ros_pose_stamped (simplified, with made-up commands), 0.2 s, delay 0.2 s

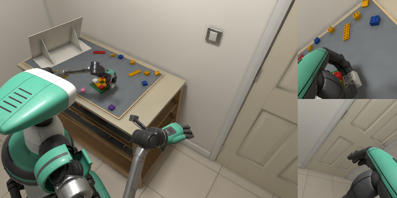R 469 -356 329, 27 0 -96, 96 1 27, 96, tips 15 -12 123, 21 106 124, 4 106 125, -13 107 122, -28 104 102. L 519 297 100, -1 1 -100, -88 -47 0, 26, tips 15 -26 124, 24 -66 125, 7 -67 125, -10 -42 57, -22 -41 51. Base. Camera 100 -685 1071, 41 55 -73, 82 -57 2
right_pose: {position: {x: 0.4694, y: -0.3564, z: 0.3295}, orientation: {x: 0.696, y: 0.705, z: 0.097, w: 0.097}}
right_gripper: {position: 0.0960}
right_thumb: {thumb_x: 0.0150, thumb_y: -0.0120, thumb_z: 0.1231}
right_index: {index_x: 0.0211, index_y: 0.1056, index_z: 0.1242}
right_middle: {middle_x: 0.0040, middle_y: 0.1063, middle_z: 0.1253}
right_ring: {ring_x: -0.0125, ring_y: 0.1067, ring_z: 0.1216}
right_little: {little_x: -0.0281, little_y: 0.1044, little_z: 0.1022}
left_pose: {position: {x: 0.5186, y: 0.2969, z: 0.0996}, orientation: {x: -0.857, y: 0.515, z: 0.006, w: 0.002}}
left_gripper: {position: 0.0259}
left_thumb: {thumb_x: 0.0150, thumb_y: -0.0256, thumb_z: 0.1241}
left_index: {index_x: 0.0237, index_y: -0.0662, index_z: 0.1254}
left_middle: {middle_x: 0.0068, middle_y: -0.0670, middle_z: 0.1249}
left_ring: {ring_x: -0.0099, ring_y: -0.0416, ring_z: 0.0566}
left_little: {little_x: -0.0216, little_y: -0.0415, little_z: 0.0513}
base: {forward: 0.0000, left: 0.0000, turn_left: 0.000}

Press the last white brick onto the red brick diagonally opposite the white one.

right_pose: {position: {x: 0.4693, y: -0.3560, z: 0.3298}, orientation: {x: 0.696, y: 0.705, z: 0.097, w: 0.097}}
left_pose: {position: {x: 0.5407, y: 0.3743, z: 0.0947}, orientation: {x: -0.793, y: 0.610, z: 0.002, w: 0.001}}
left_gripper: {position: 0.0114}
left_thumb: {thumb_x: 0.0179, thumb_y: -0.0507, thumb_z: 0.1160}
left_index: {index_x: 0.0218, index_y: -0.0523, index_z: 0.1213}
left_middle: {middle_x: 0.0061, middle_y: -0.0556, middle_z: 0.1207}
left_ring: {ring_x: -0.0101, ring_y: -0.0437, ring_z: 0.0554}
left_little: {little_x: -0.0211, little_y: -0.0409, little_z: 0.0518}
base: {forward: 0.0001, left: -0.0001, turn_left: 0.000}
